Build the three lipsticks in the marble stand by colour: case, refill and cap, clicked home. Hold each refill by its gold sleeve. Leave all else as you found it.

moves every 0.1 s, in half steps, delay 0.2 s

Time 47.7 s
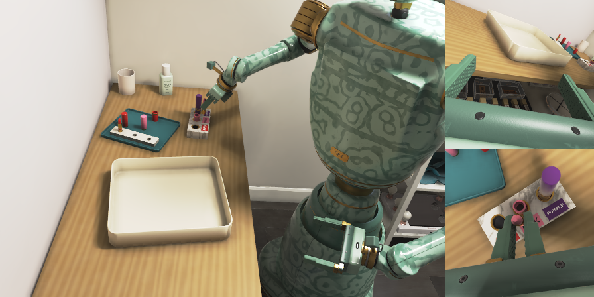C536 R501704589451585521539500592012e590639610 L573703434406508534532482593110e687668438

R468504513
R468510513
R478516509
R491520504
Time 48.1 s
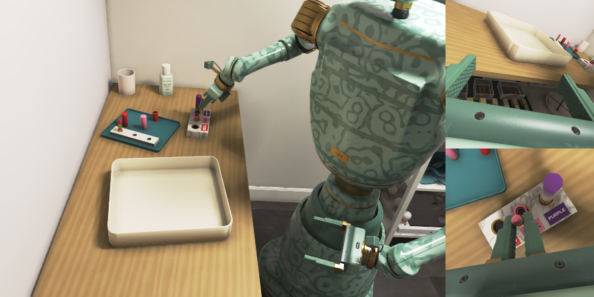C536 R498704590451585521539500592012e587639610 L573702434406508534532482593110e687668438

R498524501
R500524500
R500524500498500501500
R502522499497500499500
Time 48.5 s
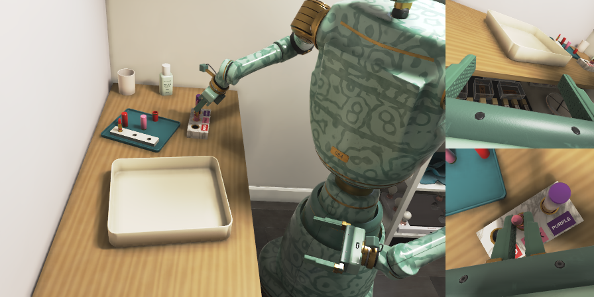C536 R495709591451585521539500592012e584641610 L573702434406508534532482593110e687668438

R502520499
R504526499499500496500
R504534499498500494500e495512493
Re495512493
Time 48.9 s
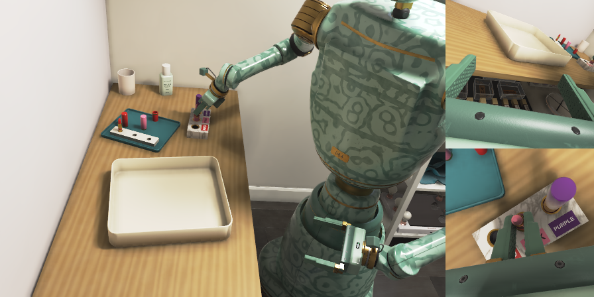C536 R495712591450584521539500592012e584642609 L573702434406507534532482593110e687668438

R503534501
R503534501494500491500
hold
hold
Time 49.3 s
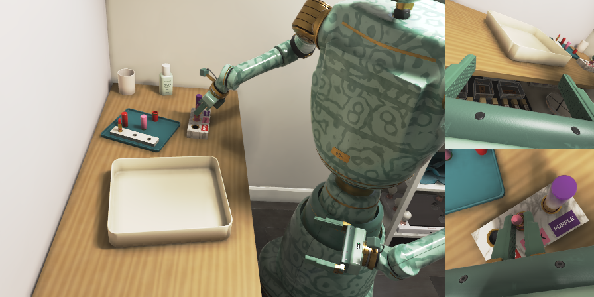C536 R495712591450584522539500592012e584643608 L574703434406507534532482593110e687668438

R503518501496500495500
R503506501497500497517
R500504500
R498500501499500498500
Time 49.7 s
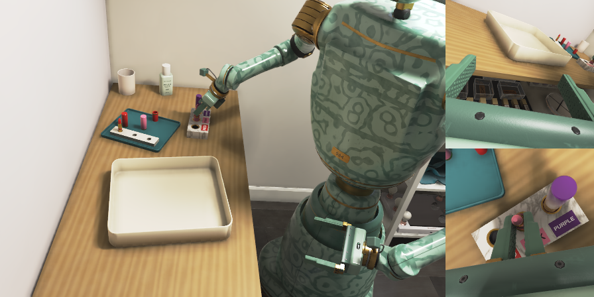C536 R495712591450584521539500592012e584643608 L573703434406507534532482593110e687668438

hold
R502498499
hold
hold
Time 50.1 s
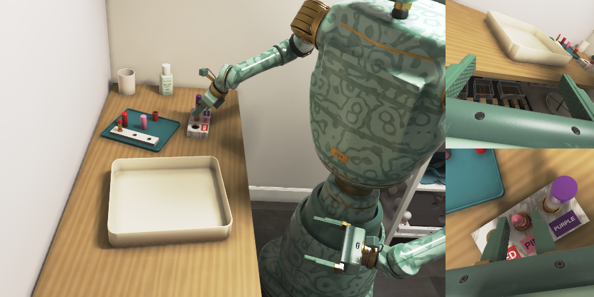C536 R495712591451585521539500592029e584642609 L573702434406508534532482593110e687668438

R500474500
R500446500
R491422499e496472517
R476416494
R441448487500498500500
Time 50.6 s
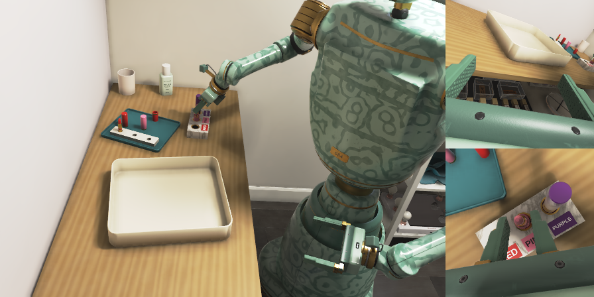C536 R495707591451585520539500592029e584639611 L573702434406508534532482593110e687668438

R408490478
R393518474500498500500
R392526472500496500503e392518476
R395526473
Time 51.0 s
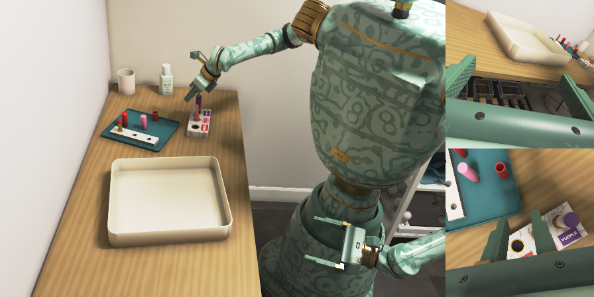C536 R483696589451585520538500592029e573637613 L573702434406508534532482593110e687668438

R395526473501496502500
R399528473
R409530476498496501500e421514452
R435530483
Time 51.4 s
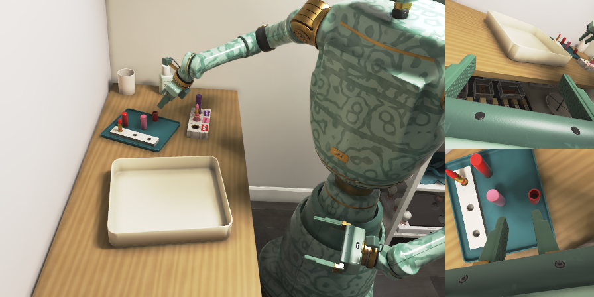C536 R460702583451585519536500593032e549640607 L573702434406508534532482593110e687668438

R463528489
R485518495
R497508497
hold
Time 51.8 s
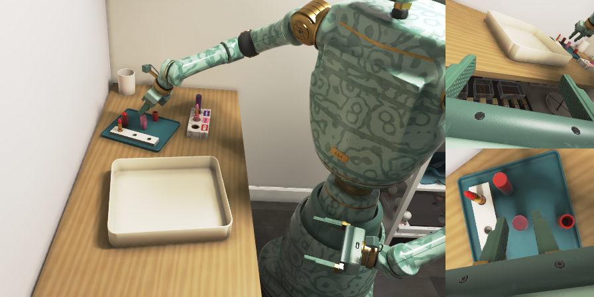C536 R446708580450585518535500594032e537642598 L573702434406508534532482593110e687668438

hold
R500520500
R500540500
R502546499
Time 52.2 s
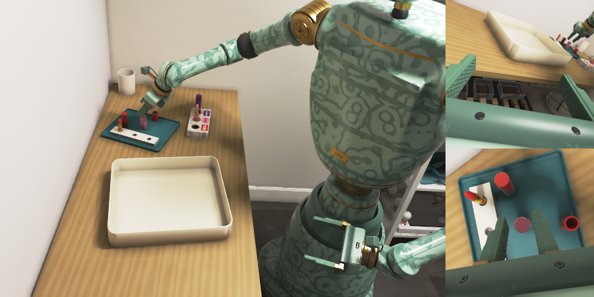C536 R445709580450585518535501594032e537643598 L573702434406508534532482593110e687668438

R502538499
R502522499
hold
R501500502
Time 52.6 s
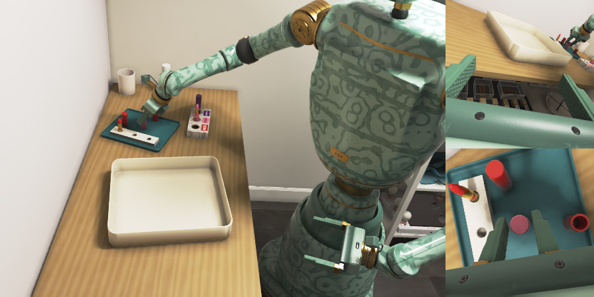C536 R445718580450585518535501594032e536647594 L573702434406508534532482593110e687668438

hold
R501500502502500499485
hold
hold
hold
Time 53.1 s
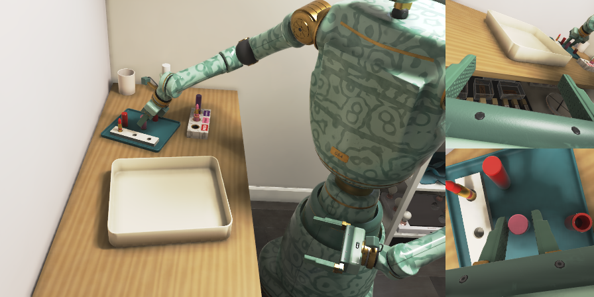C536 R445719580450585518535500594026e536647594 L573702434406508534532482593110e687668438

R500494500
R502474499500500500494
R507450502
R530428505e524466544
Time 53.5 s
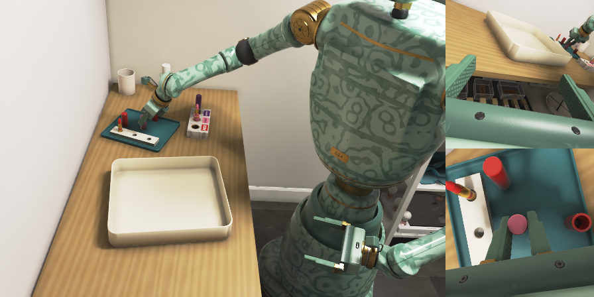C536 R445718580450585519535500594021e536647594 L573703434406508534532482593110e687668438

R556418510500502500500e546460557
R579428516e563466557
R594444519500502500500
R602460520500504500500
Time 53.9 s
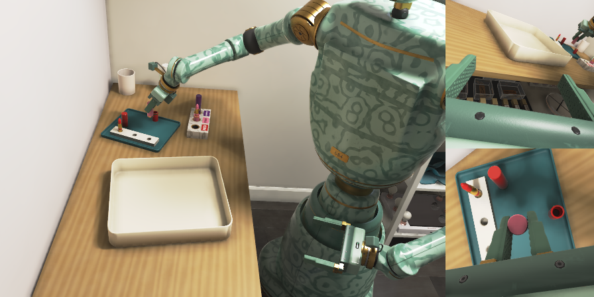C536 R453703581450584519535500594021e541640603 L573702434406508534532482593110e687668438

R607468520
R610474523502504499500
R610476523502504499500e609492515
R607480520500504500500e618504499
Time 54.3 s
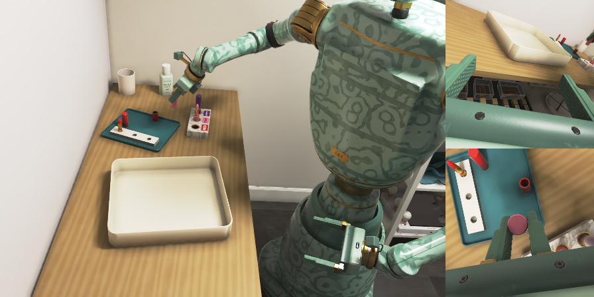C536 R475694584450584519537500593021e561637612 L573703434406508534532482593110e687668438

R598486519e619510485
R572500514500502500500e590510482
R544512508e557514480
R520514503e528516483
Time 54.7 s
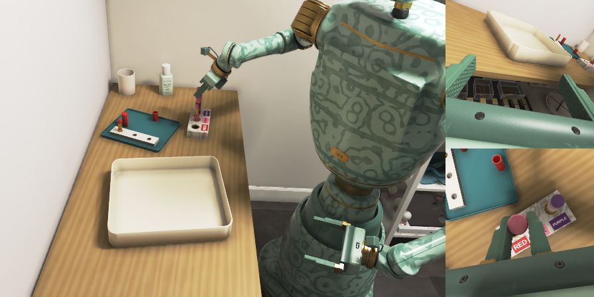C536 R497691588450584520538500592021e585636612 L573702434406507534532482593110e687668438

R507506502
hold
hold
R483502507
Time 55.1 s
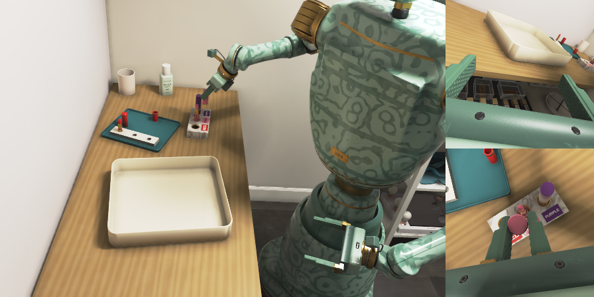C536 R501693589450584521539500592021e593639609 L573703434406508534532482593110e687668438

R467504513500502500500
R465510514
R475516512
R487520505
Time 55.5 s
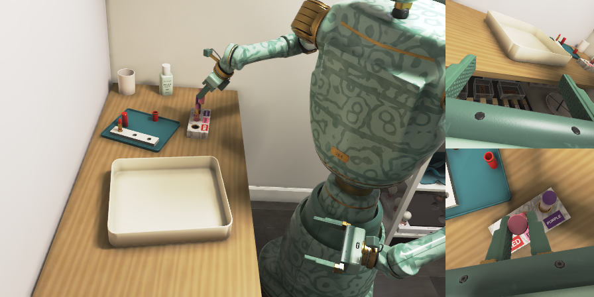C536 R496693591451584521540500592021e590639610 L573702434406508534532482593110e687668438

R496524501
R500530500
R500534500
R502536499
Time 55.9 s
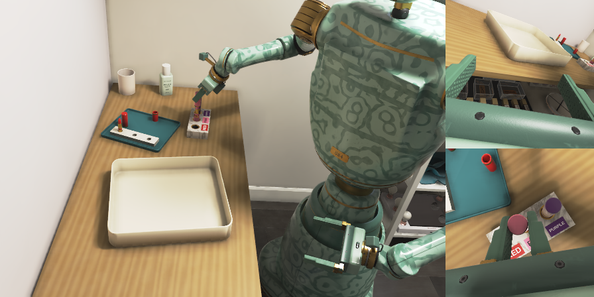C536 R494698592451584521540500592021e586641609 L573702434406508534532482593110e687668438

R502538499e501518487
R502534499499500498500e500516489
R500526500e497512493
R500522500499500498500
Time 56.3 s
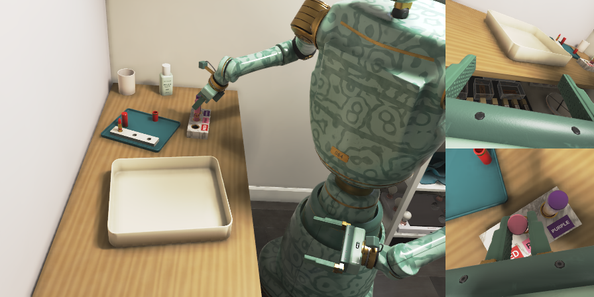C536 R494706592451584521540500592021e586644607 L573702434406508534532482593110e687668438

R503528501499500496500
R503530501
hold
hold
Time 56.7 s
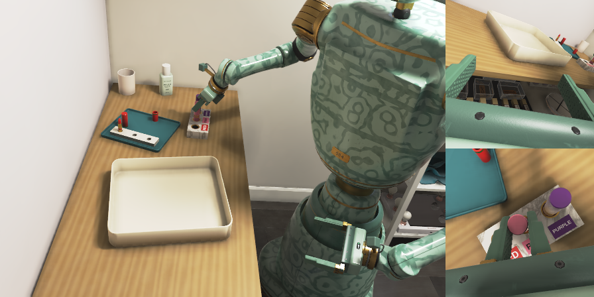C536 R494707592450584522539500592021e586645606 L574703434406507534532482593110e687668438

R501532502
R501534502
hold
R503534501
hold
